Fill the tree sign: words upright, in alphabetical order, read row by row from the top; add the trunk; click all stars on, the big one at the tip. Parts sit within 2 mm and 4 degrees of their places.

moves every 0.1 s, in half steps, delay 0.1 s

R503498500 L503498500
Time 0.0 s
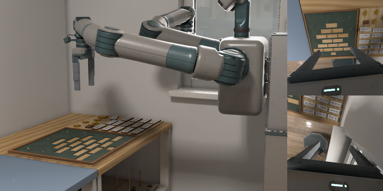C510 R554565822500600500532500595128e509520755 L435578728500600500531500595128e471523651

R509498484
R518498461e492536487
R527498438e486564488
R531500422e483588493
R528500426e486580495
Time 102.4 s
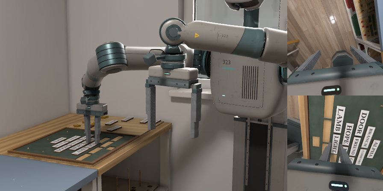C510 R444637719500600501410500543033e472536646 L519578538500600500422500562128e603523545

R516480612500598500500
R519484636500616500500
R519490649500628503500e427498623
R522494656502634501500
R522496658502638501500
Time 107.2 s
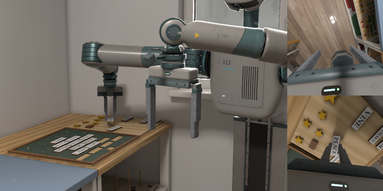C510 R456633804499600500597501524029e447539724 L519578538500600500422500562128e603523545

R500496380501362498500
R498498378500362500500
R499498377498362499500
R499498377498362499500
R499498377500362497500
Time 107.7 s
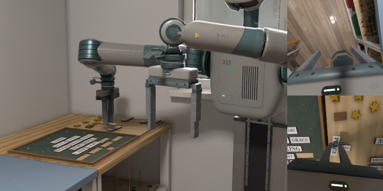C510 R455633783499600500547500588029e447537706 L519578538500600500422500562128e603523545

R499498377500362500500
R499498377500360500500
R500500380500360500500
R499504384498366499500
R501510392498378499500
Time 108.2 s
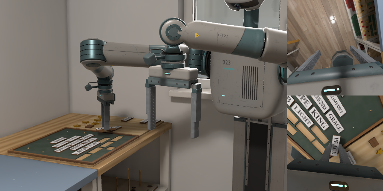C510 R454633756500600501449499586029e454535677 L519578538500600500422500562128e603523545

R500514407498396499500
R500516424500416500500
R499516446500438500500
R503512465500458500500
R502508480499476502500
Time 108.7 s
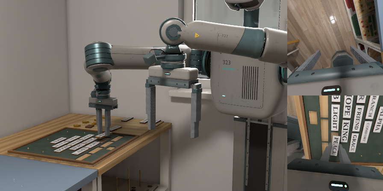C510 R453636742500600501411500545029e460538663 L519578538500600500422500562128e603523545

hold
hold
R503498500500498500500
hold
hold
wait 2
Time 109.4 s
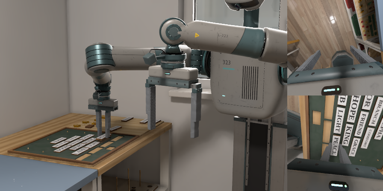C510 R454637740500600500409500540029e460538662 L519578538500600500422500562128e603523545

R501502498
R501508498500500497500
R501512498
R502514501
R502514501500500500500
R503512500
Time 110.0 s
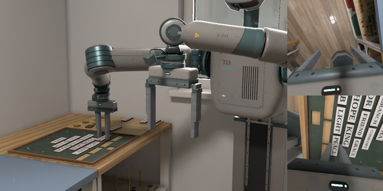C510 R453639740501600500408501540029e460540662 L519578538500600500422500562128e603523545

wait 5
R502498501500500500500
hold
hold
hold
hold
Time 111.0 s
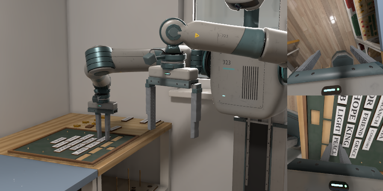C510 R453640740501600500408501540029e460541663 L519578538500600500422500562128e603523545

hold
R503498500
hold
R503498500500500500510
R503498500500500500504
R502496501
R502484501
R505474503500502500500
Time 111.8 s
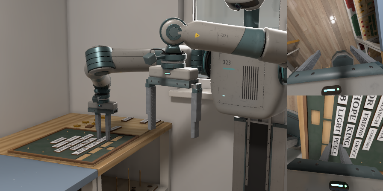C510 R453640740501600500408501540033e460541662 L519578538500600500422500562128e603523545

R514466515500516500500
R527466531500534500500
R543470557500562500500
R559476579500588500500
R573482601500612500500
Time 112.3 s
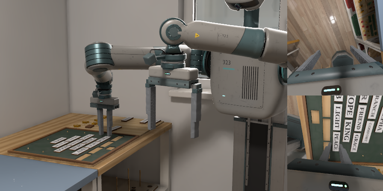C510 R456635744501600500415500553033e459537665 L519578538500600500422500562128e603523545

R585486615502626501500
R591492621502634501500
R593494625502638501500
R593496625500640500500
R593498625500640500500
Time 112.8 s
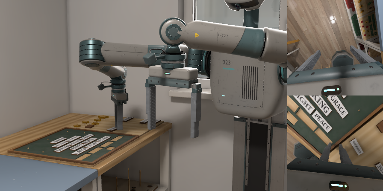C510 R473632768500600500491500600033e448535696 L519578538500600500422500562128e603523545

R593498625500640500500
R593498625501640498500
R593498625501640498500
R593498625501640498500
R593500625502640501500
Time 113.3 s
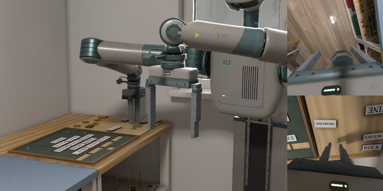C510 R489632790500600500569500572033e447536723 L519578539500600500422500562128e603523545

R592502622502636501500
R585504615502628501500
R577508602500614500500
R563510584500594500500
R550512565500574500500
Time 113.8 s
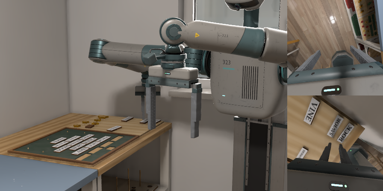C510 R507633814500600500599500484033e455541757 L519578539500600500422500562128e603523545

R535510544503550500500
R522508528503532500500
R512504514
hold
hold
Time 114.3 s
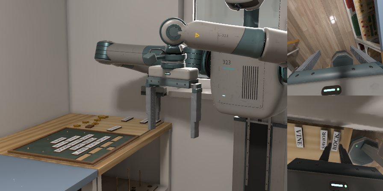C510 R513635822500600500590500456033e458542764 L519578538500600500422500562128e603523545

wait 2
R503506500500500500508
R503512500
R503518500
R502520501
R502516501
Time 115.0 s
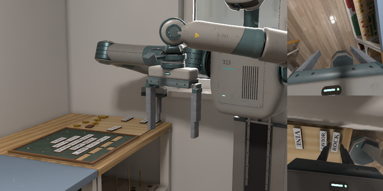C510 R513637822500600500589500455041e458542764 L519578538500600500422500562128e603523545

R502512501
hold
hold
hold
hold
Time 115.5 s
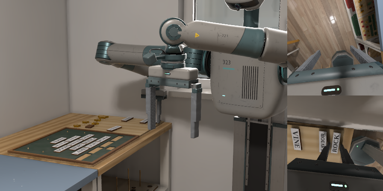C510 R513640822500600500590500455041e458542765 L519578538500600500422500562128e603523545

R503498500499500502483
hold
hold
hold
R503494500500500500493
R503484500
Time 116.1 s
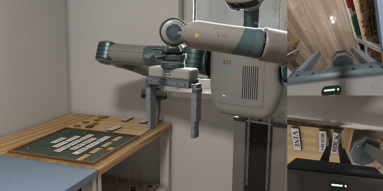C510 R513640822500600500590500455029e459542765 L519578538500600500422500562128e603523545

R499474492
R490468476
R474468447
R458472414e461482403
R443476383e452476368
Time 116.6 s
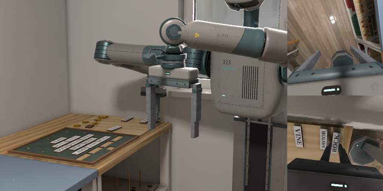C510 R511636819500600500590500455029e456541761 L519578539500600500422500562128e603523545

R432482361500498500500
R425488346
R423494339498498499500
R421496336
R421498336
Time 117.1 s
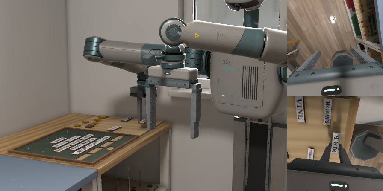C510 R496633790500600501590500456029e447533724 L519578538500600500422500562128e603523545

R421498336497498500500
R421498336e530458296
R422498337
R421498338500498500500
R420498337
